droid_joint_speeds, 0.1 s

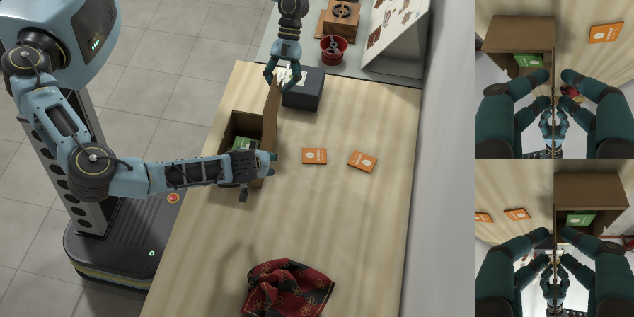R joints 76 45 -93 77 122 -57 -163, 541 -129 174, 0 64 -77, -100 0 0, 12, tips 18 -14 131, 19 14 131, -19 15 130, -19 -15 130. L joints 75 43 -92 76 122 -58 -163, 543 123 175, -1 -64 -77, 100 -1 0, 12, tips 19 14 130, 19 -14 130, -19 -13 130, -19 13 130. Torso joints 771. Base. Camera 745 -934 1311, -18 57 -80, 97 26 -4

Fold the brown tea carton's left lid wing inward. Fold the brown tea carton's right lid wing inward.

[0.00, 0.00, 0.00, 0.00, 0.00, 0.00, 0.00, 0.87, 0.000, -0.017, 0.003, 0.000, 0.019, 0.010, 0.000, 0.018, 0.009, 0.000, -0.015, 0.010, 0.00, 0.00, 0.00, 0.00, 0.00, 0.00, 0.00, 0.87, 0.000, 0.000, 0.000, 0.000, 0.000, 0.000, 0.000, 0.000, 0.000, 0.000, 0.000, 0.000, 0.000, 0.000, 0.000, 0.00]
